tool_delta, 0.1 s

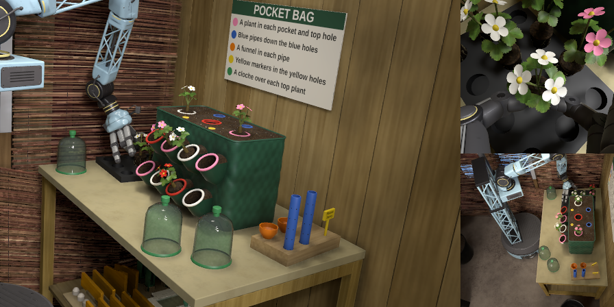R -298 610 2077, 57 82 -8, -14 0 -99, 24, tips 0 -25 157, 30 122 159, 0 22 160, -30 123 158. Camera 682, 3 27 96, 99 -11 0

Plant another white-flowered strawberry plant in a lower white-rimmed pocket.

R513500512500500500496t500501500i500502498m500498500r500502499
